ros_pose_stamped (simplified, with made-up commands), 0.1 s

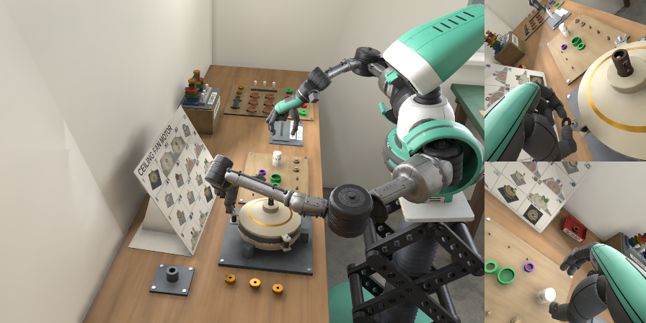R 443 -209 150, 0 1 -100, 100 1 0, 51, tips 15 14 124, 23 80 125, 6 80 125, -10 40 66, -22 39 60. L 575 180 92, -1 -2 -100, 6 100 -2, 5, tips 18 -32 107, 19 -59 108, 6 -44 64, -10 -42 58, -22 -41 52. Base. Camera 456 1283 926, 7 -85 -52, -99 -10 3
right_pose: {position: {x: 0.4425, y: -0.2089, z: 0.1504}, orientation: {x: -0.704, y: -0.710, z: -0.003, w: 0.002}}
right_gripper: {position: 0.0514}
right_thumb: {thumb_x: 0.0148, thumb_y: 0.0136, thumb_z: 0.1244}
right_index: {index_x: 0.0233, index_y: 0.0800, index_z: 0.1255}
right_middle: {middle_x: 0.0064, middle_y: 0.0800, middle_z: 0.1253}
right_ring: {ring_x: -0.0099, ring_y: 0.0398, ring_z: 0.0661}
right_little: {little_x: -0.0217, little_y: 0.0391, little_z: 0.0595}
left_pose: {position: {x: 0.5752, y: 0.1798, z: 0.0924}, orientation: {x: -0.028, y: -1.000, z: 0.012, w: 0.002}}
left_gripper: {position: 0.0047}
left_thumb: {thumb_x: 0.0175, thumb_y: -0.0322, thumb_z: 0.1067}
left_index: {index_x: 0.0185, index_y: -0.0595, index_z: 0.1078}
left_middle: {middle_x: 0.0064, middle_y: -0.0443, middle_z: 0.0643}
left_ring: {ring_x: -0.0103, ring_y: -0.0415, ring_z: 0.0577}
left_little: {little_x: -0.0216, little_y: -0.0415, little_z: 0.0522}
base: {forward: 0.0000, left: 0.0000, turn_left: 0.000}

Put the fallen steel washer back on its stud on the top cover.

right_pose: {position: {x: 0.4423, y: -0.2089, z: 0.1508}, orientation: {x: -0.704, y: -0.710, z: -0.003, w: 0.002}}
right_gripper: {position: 0.0512}
right_thumb: {thumb_x: 0.0148, thumb_y: 0.0141, thumb_z: 0.1244}
right_index: {index_x: 0.0233, index_y: 0.0796, index_z: 0.1255}
right_middle: {middle_x: 0.0063, middle_y: 0.0793, middle_z: 0.1254}
right_ring: {ring_x: -0.0099, ring_y: 0.0398, ring_z: 0.0658}
right_little: {little_x: -0.0216, little_y: 0.0391, little_z: 0.0591}
left_pose: {position: {x: 0.5702, y: 0.1815, z: 0.0886}, orientation: {x: -0.028, y: -1.000, z: 0.012, w: 0.002}}
left_gripper: {position: 0.0000}
left_thumb: {thumb_x: 0.0175, thumb_y: -0.0351, thumb_z: 0.1049}
left_index: {index_x: 0.0192, index_y: -0.0549, index_z: 0.1057}
left_middle: {middle_x: 0.0065, middle_y: -0.0444, middle_z: 0.0643}
left_ring: {ring_x: -0.0096, ring_y: -0.0410, ring_z: 0.0583}
left_little: {little_x: -0.0207, little_y: -0.0407, little_z: 0.0528}
base: {forward: 0.0000, left: -0.0001, turn_left: 0.000}
